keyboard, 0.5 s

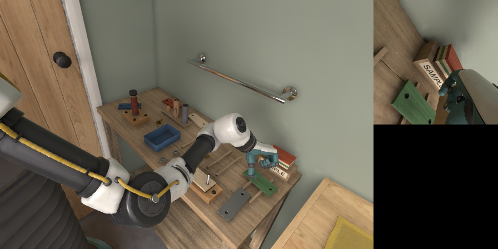R 266 526 464, 27 88 -38, 82 -1 57, 33, tips 15 14 110, 15 81 110, 6 44 74, -10 40 66, -21 39 60. Base. Camera 572, 2 59 81, 100 -4 0

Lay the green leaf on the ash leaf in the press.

> f30 s1 e1
